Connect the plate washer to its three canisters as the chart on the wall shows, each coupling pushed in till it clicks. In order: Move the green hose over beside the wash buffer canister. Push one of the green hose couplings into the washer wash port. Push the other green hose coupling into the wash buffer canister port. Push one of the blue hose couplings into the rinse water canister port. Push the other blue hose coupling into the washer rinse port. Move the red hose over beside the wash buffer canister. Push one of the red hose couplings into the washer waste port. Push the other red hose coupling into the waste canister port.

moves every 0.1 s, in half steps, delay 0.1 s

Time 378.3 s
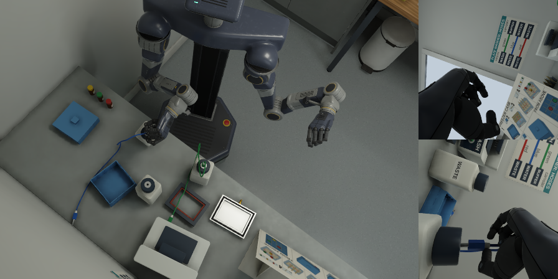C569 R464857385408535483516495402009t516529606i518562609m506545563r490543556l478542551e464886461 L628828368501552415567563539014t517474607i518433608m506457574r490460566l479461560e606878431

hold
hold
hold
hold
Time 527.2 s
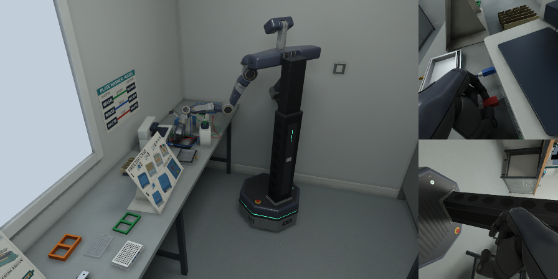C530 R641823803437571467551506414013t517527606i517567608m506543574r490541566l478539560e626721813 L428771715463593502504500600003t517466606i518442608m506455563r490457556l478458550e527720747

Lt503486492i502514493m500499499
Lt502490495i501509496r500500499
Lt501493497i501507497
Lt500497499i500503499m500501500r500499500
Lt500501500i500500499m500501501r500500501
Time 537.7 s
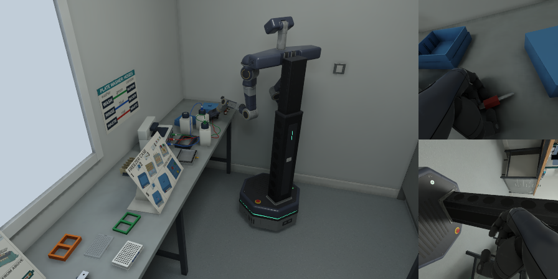C530 R641824803437570467551506414013t517527606i517567608m506543574r490541566l478539560e626721813 L498782825500593537600500501010t518471606i518436608m506456574r490460566l479461560e568730739

Li500505500
Lt499498500i500505500
Lt500498499i501503499
Lt501491496i502508495m500500498r500499498l500500498
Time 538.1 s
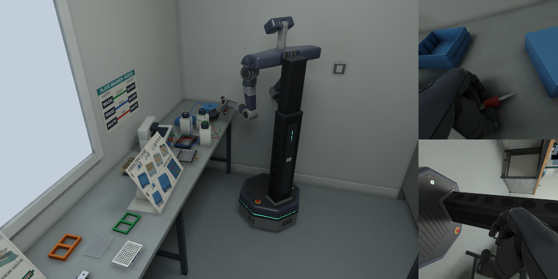C530 R641824803437570467551506414013t517527606i517567608m506543574r490541566l478539560e626721813 L498782825499593537600500501007t518470606i518440608m506456574r490460566l479461560e568730739

Lt501485492i503514491m500500497r500500497l501500497
Lt501484492i503515491m500500497r500500497
L501496498t502482491i503515492m500500497r500500497l501499497
L501474498499502502500t501484493i502514494m500500497r500500497
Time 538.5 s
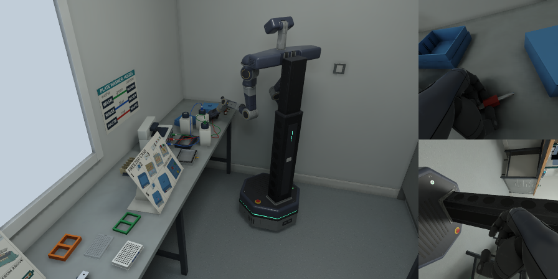C530 R641824803437570467551506414013t517527606i517567608m506543574r490541566l478539560e626721813 L498782825500593537600500501003t518467605i519442606m506456571r490460563l479461557e568730739

L500446496496502502500t501486493i502513494m500500497r500500497l500500498
L502420485488504504500t501490495i501509496m500500497r500500497l500500498
L502404473479506508500t502493496i496506497m500500497l500500498
L503404462473508514500t503492495i496507496m500500497r500499497l500499498
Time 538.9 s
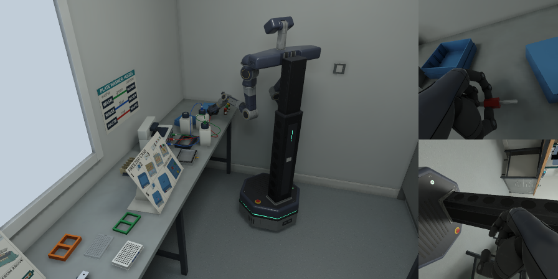C530 R641823803437571467551506414013t517527606i517567608m506543574r490541566l478539560e626721813 L498769822498595531600503499003t516467606i522442607m506456567r490460559l479460554e568730739

L504410455469510516500t503490494i500510495m500500497l500499498
L504418455468510518500t502488492i502511494m500499498
L501424456468510518500t502486491i503513493r500499499l500499499
L500430458467508519500t502484490i503514492
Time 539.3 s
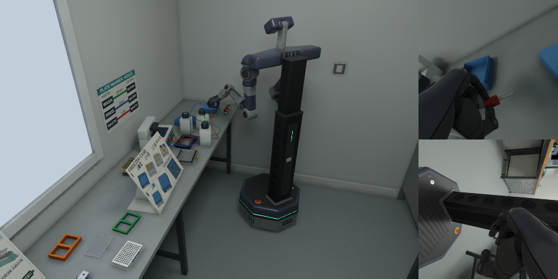C530 R641824803437570467551506414013t517527606i517567608m506543574r490541566l478539560e626721813 L499750812487599509598514490003t518467606i518442607m506455563r490459557l478459552e567730739

L496434460469506520500t502483490i503516491r499498499
L494436461469504520500
L489436460469502523500t502485491i503514492m500500499
L484438462469500523500t501487492i501513493
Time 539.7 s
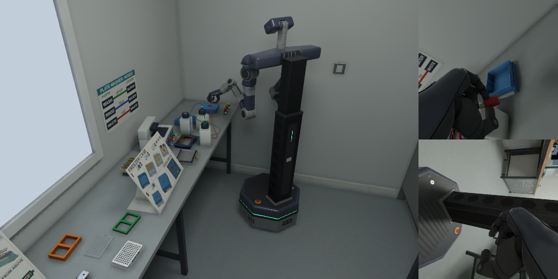C530 R641824803437570467551506414013t517527606i517567608m506543574r490541566l478539560e626721813 L497735802472595486595526481003t519466606i519442607m506455563r490457556l478458551e565731741

L478440460469498520500t501489494i501510495l500500499
L470440460469496520500t500493496i498507497
L466442460470494522500t502493496i496507497
L459446460469490520500i501507497
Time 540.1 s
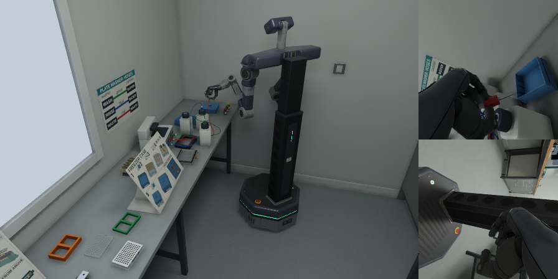C530 R641824803437571467551506414013t517527606i517567608m506543574r490541566l478539560e626721813 L490721793457583464590536475003t518466606i518441607m506455562r490457556l478458550e562731744

L450448460468486518500t501492495i501508496e465496523
L444452461471482513500t500493496i501507497e454494528
L442456461473476509500
L443462463476474501500
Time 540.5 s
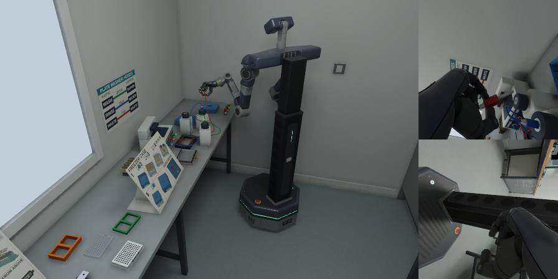C530 R641824803437571467551506414013t517527606i517567608m506543574r490541566l478539560e626721813 L479710784455567442589540477003t519467606i518441608m506455562r490457556l478458550e554730749

L445470464478472494500t501493496l501500501
L447480465481470488500
L449486468483470485500
L451494469484472483500
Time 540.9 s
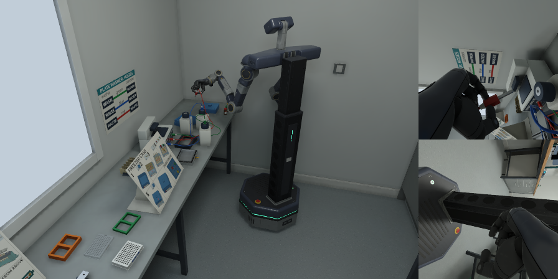C530 R641824803437571467551506414013t517527606i517567608m506543574r490541566l478539560e626721813 L467704775474558423594532492004t519467606i518441608m506455562r489457556l478458551e542726758

L452502468485472482500
L452510468487472480500
L452516471487474480500
L454528472488474478500
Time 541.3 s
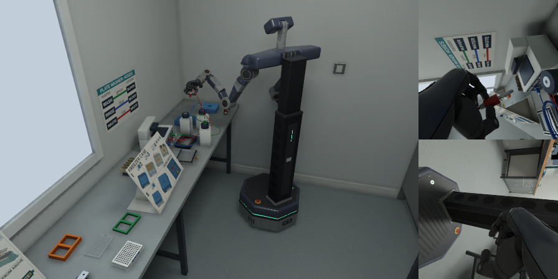C530 R641823803437571467551506414013t517527606i517567608m506543574r490541566l478539560e626721813 L457705768500551414598517510004t519467606i518441608m506455562r489457556l478458551e530719764

L457540471488474478500t500491495i502509496
L465556476487478480500t500492495
L476566483488482481500t500490494i502510495
L488558488494490487500t501488493i502512494
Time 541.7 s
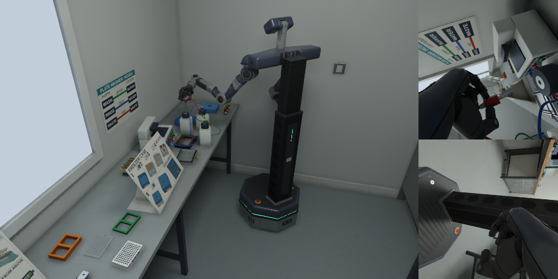C530 R641823803437571467551506414013t517527606i517567608m506543574r490541566l478539560e626721813 L449715763524540411596503527003t519467606i519441608m506455562r489457556l478458551e521712768

L497542493t501487492i502513492
L502522497t500488493i501512493
Lt500492496i499508496l500500499
Lt500494496i500507497
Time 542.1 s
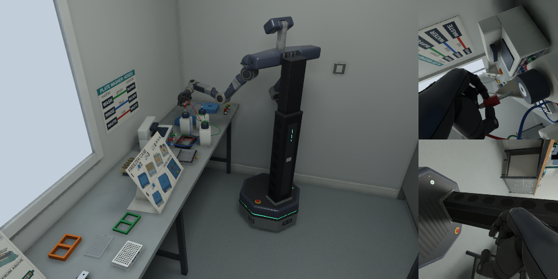C530 R641823803437571467551506414013t517527606i517567608m506543574r490541566l478539560e626721813 L447723762528537412595500530003t519466606i519442607m506455562r489457556l478458551e520710769

hold
hold
hold
hold
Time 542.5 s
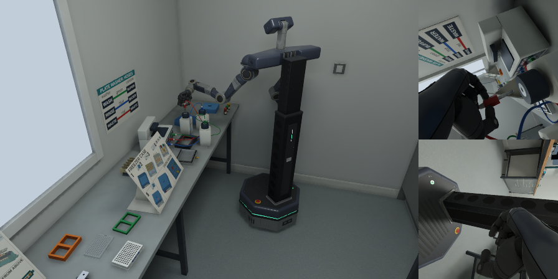C530 R641823803437571467551506414013t517527606i517567608m506543574r490541566l478539560e626721813 L447723762528537412595500530003t519466606i518441608m506455562r490457556l478458550e520711769

hold
hold
L503510495496498495500
L503520492492498490500
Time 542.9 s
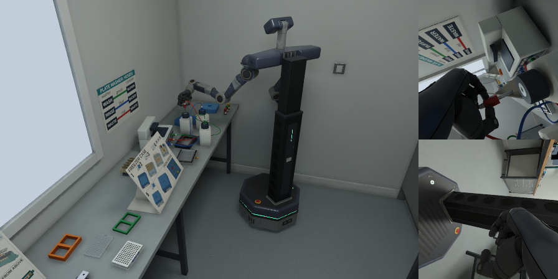C530 R641823803437571467551506414013t517527606i517567608m506543574r490541566l478539560e626721813 L447723762528537411595500530003t519466606i518441608m506455562r490457556l478458550e520711769

L503518495494500491500
L503512499
L503508499
L503508499
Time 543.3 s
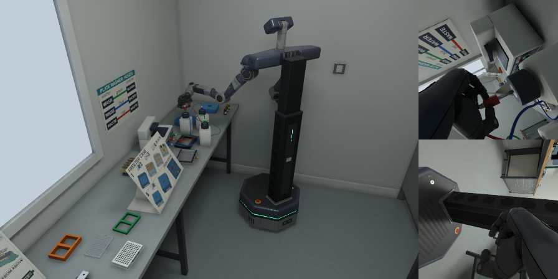C530 R641823803437571467551506414013t517527606i517567608m506543574r490541566l478539560e626721813 L448727761530532410595496531003t519466606i518441608m506455562r490457556l478458550e519710769

L503510499
L503512499
L503512499499500506500
L504514498498500511500
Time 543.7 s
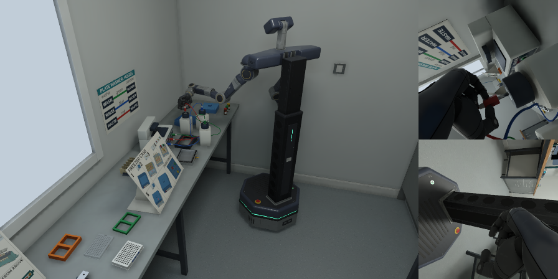C530 R641823803437571467551506414013t517527606i517567608m506543574r490541566l478539560e626721813 L447729761530532410595496531003t519466606i518441608m506455562r490457556l478458550e520710770

L504518498497500508500t501492496i502510496l500500501
L504518498497500505500t501490495i502512494
L501510498t502488494i503513493
Lt502487493i503515492l501500500
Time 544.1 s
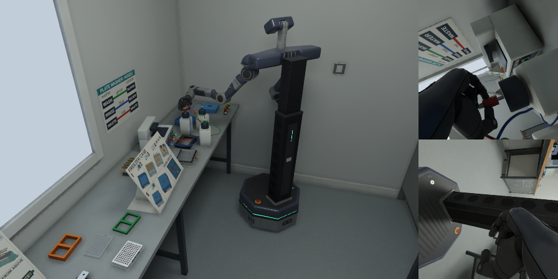C530 R641824803437570467551506414013t517527606i517567608m506543574r490541566l478539560e626721813 L448732761528532410595503531003t517466605i518441608m506455562r489457556l477458551e520711769

Lt503485492i502516491
L503508499t503484491i500517490
Li502516490
L500504500t504487493i503513492
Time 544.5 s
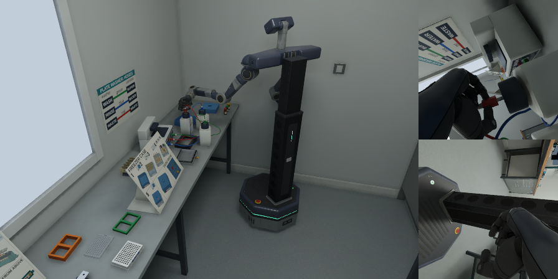C530 R641824803437570467551506414013t517527606i517567608m506543574r490541566l478539560e626721813 L448732761528532410595504531002t516466605i518442608m506455562r489457556l478458551e520711769

L500502500t504490494i502511494
Lt504491495i502509495
L501502503t504493496i502508496
hold
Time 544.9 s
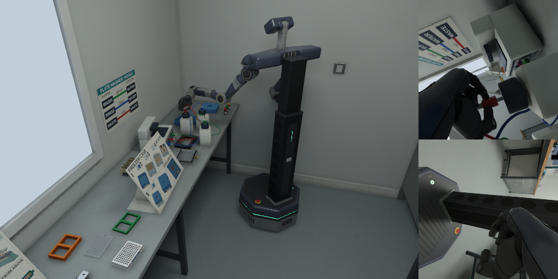C530 R641824803437570467551506414013t517527606i517567608m506543574r490541566l478539560e626721813 L448732761528532410595503531003t516466606i518441608m506455562r489457556l478458551e520711769

Lt504494497i501507496
Lt504495497
Li501507497
hold
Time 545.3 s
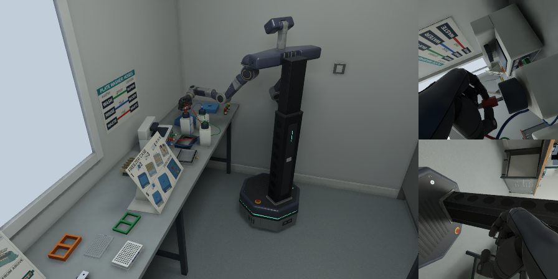C530 R641824803437570467551506414013t517527606i517567608m506543574r490541566l478539560e626721813 L448731761528532410595503531003t517466606i518441608m506455562r489457556l478458551e520711769

Lt503495497i501506497
hold
L500506500t504496498
hold
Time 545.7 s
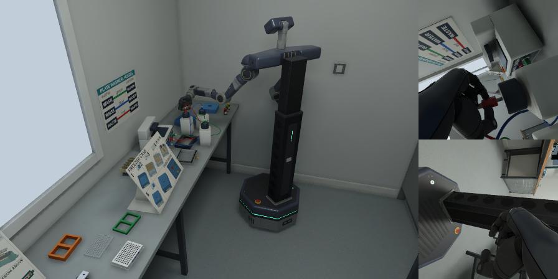C530 R641824803437570467551506414013t517527606i517567608m506543574r490541566l478539560e626721813 L448731761528532410595503531003t517466606i518441608m506455562r489457556l478458551e520711769

hold
Lt502495497
hold
hold
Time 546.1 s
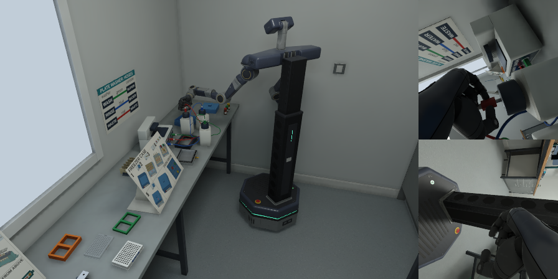C530 R641824803437571467551506414013t517527606i517567608m506543574r490541566l478539560e626721813 L448732761528532410595503531004t519467606i518441608m506455562r489457556l478458551e520711769

hold
hold
hold
hold
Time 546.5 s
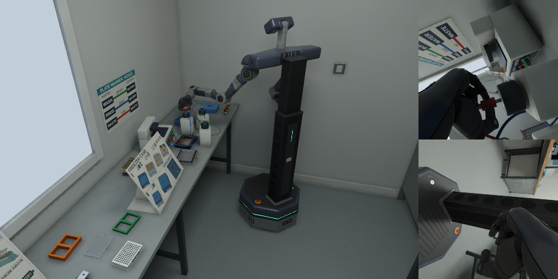C530 R641823803437570467551506414013t517527606i517567608m506543574r490541566l478539560e626721813 L448732761528532410595503531004t519467606i518441608m506455562r489457556l478458551e520711769

hold
hold
hold
hold
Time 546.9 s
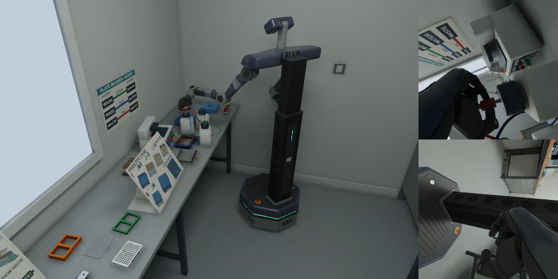C530 R641824803437570467551506414013t517527606i517567608m506543574r490541566l478539560e626721813 L448732761528532410595503531004t519467606i518441608m506455562r489457556l478458551e520711769

hold
hold
hold
hold
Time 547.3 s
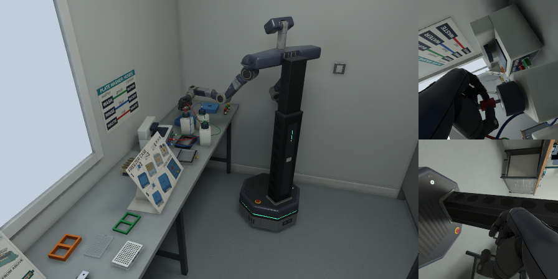C530 R641823803437570467551506414013t517527606i517567608m506543574r490541566l478539560e626721813 L448732761528532410595503531004t519467606i518441608m506455562r489457556l478458551e520711769

hold
hold
hold
Lt501496498
